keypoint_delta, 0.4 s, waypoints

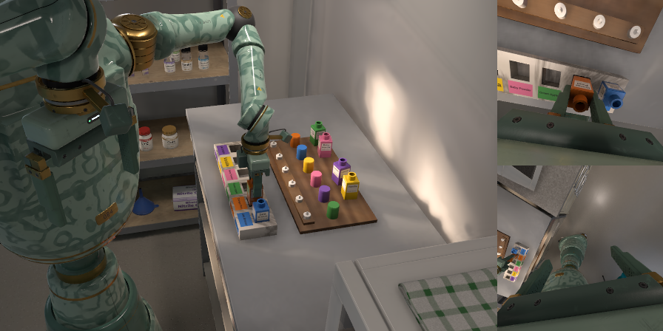R -188 379 476, 0 100 0, -54 0 -84, 110. L 17 798 1003, 0 100 -1, 22 -1 -98, 35. Base. Camera 879, 0 59 81, 100 0 0

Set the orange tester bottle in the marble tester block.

R500500500 L500522500498499507501499494 B500500500
